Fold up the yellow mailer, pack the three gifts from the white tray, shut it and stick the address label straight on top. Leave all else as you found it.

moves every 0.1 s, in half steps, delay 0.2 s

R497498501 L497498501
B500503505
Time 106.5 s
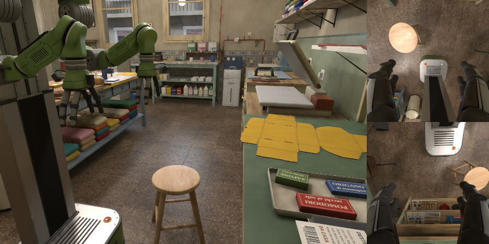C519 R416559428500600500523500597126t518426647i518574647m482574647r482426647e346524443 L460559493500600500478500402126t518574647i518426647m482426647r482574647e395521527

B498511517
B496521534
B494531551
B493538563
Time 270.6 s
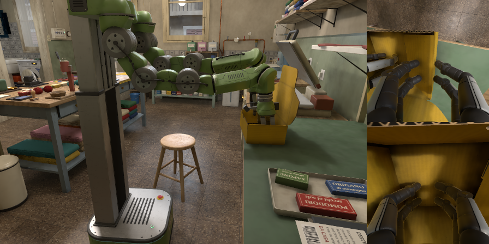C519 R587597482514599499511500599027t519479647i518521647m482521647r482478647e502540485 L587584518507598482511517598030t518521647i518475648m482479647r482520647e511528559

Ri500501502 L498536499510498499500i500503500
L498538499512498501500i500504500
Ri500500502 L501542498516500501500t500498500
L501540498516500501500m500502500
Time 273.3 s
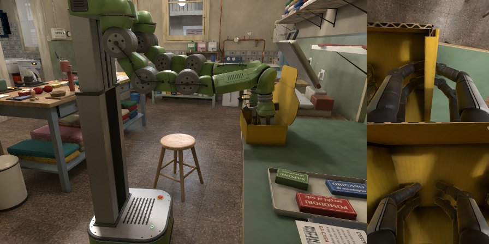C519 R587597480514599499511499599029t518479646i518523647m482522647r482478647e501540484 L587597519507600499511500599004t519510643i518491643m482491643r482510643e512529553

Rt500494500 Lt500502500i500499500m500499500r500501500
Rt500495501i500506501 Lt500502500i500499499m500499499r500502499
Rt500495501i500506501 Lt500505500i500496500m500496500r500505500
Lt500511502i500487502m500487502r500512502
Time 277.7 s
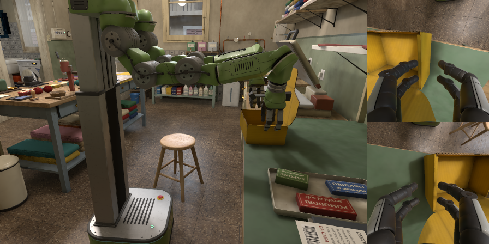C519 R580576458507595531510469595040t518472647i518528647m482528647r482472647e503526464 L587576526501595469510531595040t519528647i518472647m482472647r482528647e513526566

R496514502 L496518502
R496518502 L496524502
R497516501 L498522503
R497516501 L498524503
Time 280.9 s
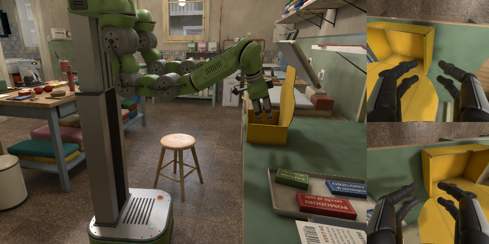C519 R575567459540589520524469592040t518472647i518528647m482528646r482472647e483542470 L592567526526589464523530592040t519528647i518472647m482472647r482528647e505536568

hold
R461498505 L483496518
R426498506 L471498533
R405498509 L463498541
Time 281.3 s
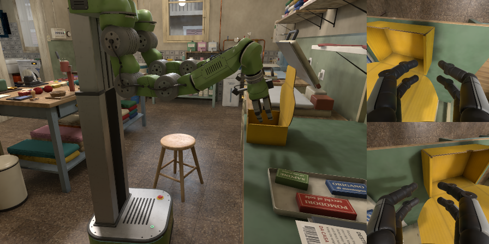C519 R573567459540589520524469592040t518472647i518528647m482528646r482472647e481543471 L591567527526590464523530592040t519528647i518472647m482472647r482528647e504536569

R405496509 L462498539
R405500509 L465500542
R409500507e433520518 L466502540
R409500507e437524518 L466500540
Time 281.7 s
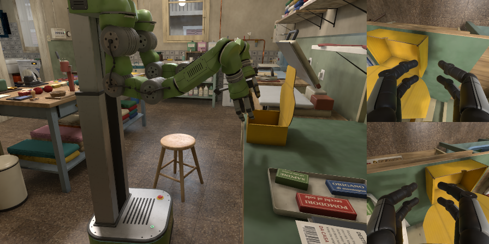C519 R554566461541589519524469592040t518472647i518528647m482528646r482472647e466548475 L584567535527589464523530592040t519528647i518472647m482472647r482528647e498541573

R413500507 L467500538
R442500504 L479498524
Re491510503
R497500501 L499500502
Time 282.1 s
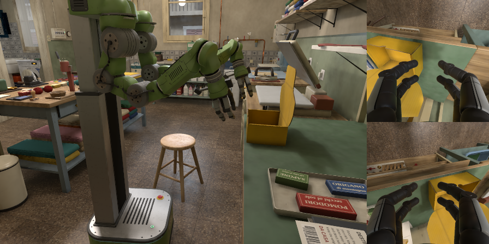C519 R538566462541589520524469592040t518472647i518528647m482528646r482472647e453552478 L578567542527589464523531592040t519528647i518472647m482472647r482528647e493544577

hold
L498498499
R496488502e501494498 L497488501e499486502
R494472501e504480498 L496472502e502472501
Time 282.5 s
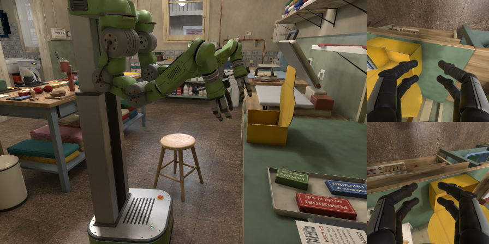C519 R538567462540589520524469592040t518472647i518528647m482528646r482472647e454552478 L578567542526590464523531592040t519528647i518472647m482472647r482528647e493544577

R497454501e506464499 L496454502e504462501
R497454501e504460498 L497454501e504460501
R499456502e503460499 L498456499e503458499
R499462502e500462500 L498462499e502460501
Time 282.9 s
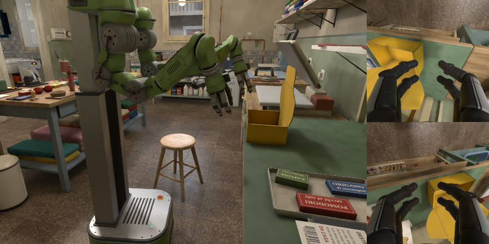C519 R537560462540589520524469592040t518472647i518528647m482528646r482472647e454548478 L578560542526589464523531592040t519528647i518472647m482472647r482528647e493539577

R499464502e500464500 L499462502e502462501
R497476501e497472501 L499476502e499470502
Le499486502
L497498501
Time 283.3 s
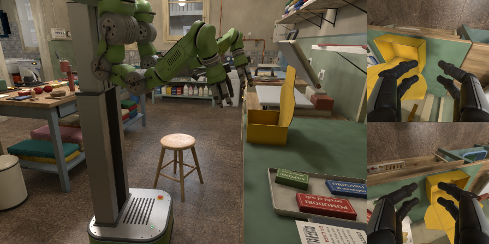C519 R538552462540589520524469592040t518472647i518528647m482528646r482472647e454538478 L578553542526590464523531592040t519528647i518472647m482472647r482528647e493529577

hold
hold
hold
B502497503
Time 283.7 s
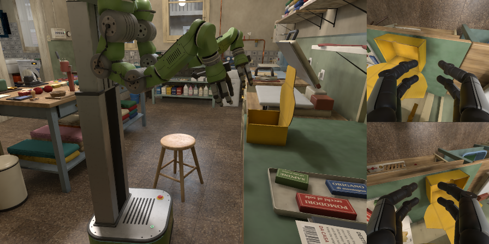C519 R538552462540589520524469592040t518472647i518528647m482528646r482472647e454538478 L578553542526590464523531592040t519528647i518472647m482472647r482528647e493529577

B509489510
B518477521
B528465532
B535457539
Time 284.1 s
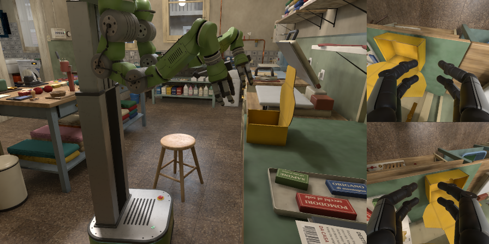C519 R542551462540589521521469593040t518472647i518528647m482528646r482472647e459538474 L580552544528589464521531593040t519528647i518472647m482472647r482528647e495529574

B539453543
B538453543
B535457540
L492496509498500499500 B529464534
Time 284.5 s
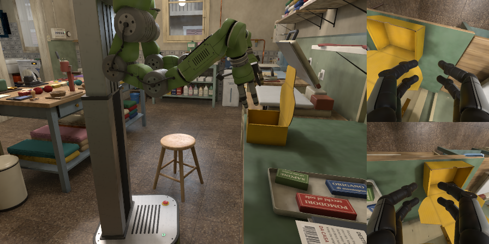C519 R565553456536589526510469594040t518472647i518528647m482528646r482472647e480538460 L594553541531590468510530595040t519528647i518472647m482472647r482528647e504529564

B521474524
B510487513
hold
hold
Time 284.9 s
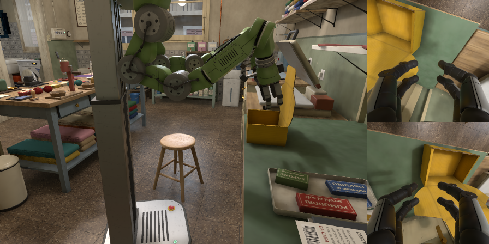C519 R579553455534590528503469595040t518472647i518528647m482528646r482472647e493538453 L602553542533590470503531595040t519528647i518472647m482472647r482528647e509529558

hold
hold
R505504496500500500500
hold
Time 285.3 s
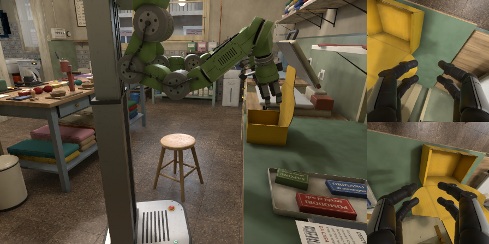C519 R577552456535589528503469595040t518472647i518528647m482528646r482472647e493538453 L600552543534589470503531595040t519528647i518472647m482472647r482528647e509529558

hold
L494496501
hold
hold
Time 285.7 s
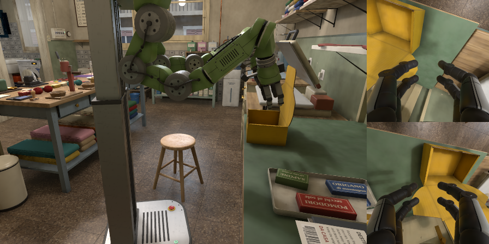C519 R579552455535589528503469595040t518472647i518528647m482528646r482472647e493538453 L601553543533589470503531595040t519528647i518472647m482472647r482528647e510529558

R500518464498504496500t500496500i500504500m500504500r500496500
R503538427496506492500t500490500i500510500m500509500r500490500
R503546406495508489500t500487500i500513500m500512500r500487500
R503542406494510491500i500510500
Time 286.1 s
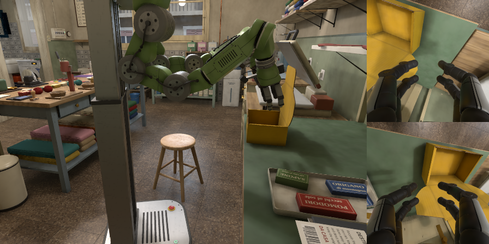C519 R579556449537589526504470595047t518468647i518531647m482531646r482469647e493541452 L601553543533589470503531595040t519528647i518472647m482472647r482528647e510529558

R503538406493510496500
R503536406491510499500t500499500
R507534403490510501500
R508532402488508504500
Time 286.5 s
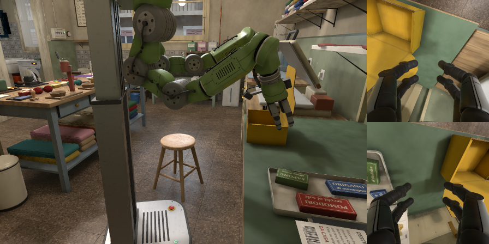C519 R580564429542588520509474596066t518459647i518541647m482540646r482459647e493546448 L600552543534589470503531595040t519528647i518472647m482472647r482528647e510529558

R509530403487508508500
R511530404486508510500
R513530405488508511500
R512532407488506511500
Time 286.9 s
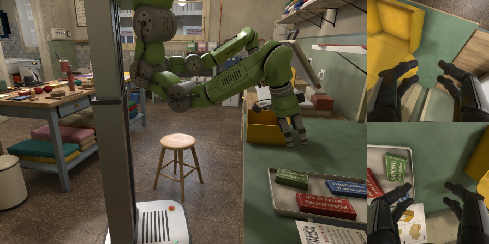C519 R582572408538592511515482597066t518459647i518541647m482540646r482459647e499546440 L601552543533589470503531595040t519528647i518472647m482472647r482528647e510529558

R510532406489508512500
R508534405491508511500
R508534405491508511500
R510534406489506512500
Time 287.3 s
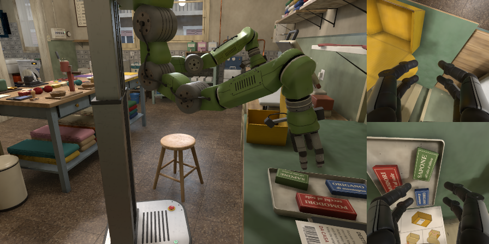C519 R584579388530595504521489597066t518459647i518541647m482541646r482459647e507544431 L601552543533589470503531595040t519528647i518472647m482472647r482528647e510529558

R515534409487504513500
R516532415487502513500
R509518446490502508500
hold
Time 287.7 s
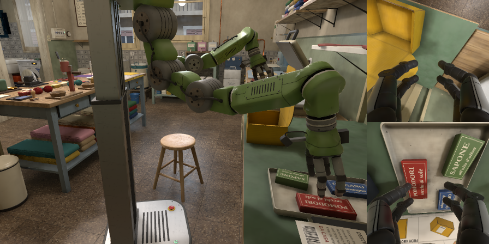C519 R586587369521598498524497597066t518459647i518541647m482541646r482459647e516539421 L601552542534589470503531595040t519528647i518472647m482472647r482528647e509529558

R497498501
hold
R499498504
R507504512
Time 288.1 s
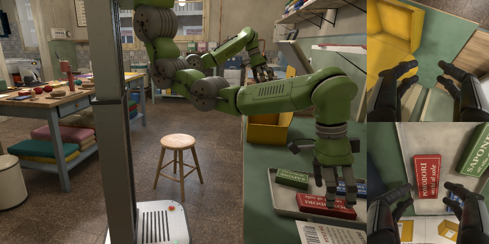C519 R587588366520598495525500597066t518459647i518541647m482541646r482459647e517538420 L601552543533589470503531595040t519528647i518472647m482472647r482528647e509529558

R511510519500502500500
R514512526500504500500
R512510525
R506510516
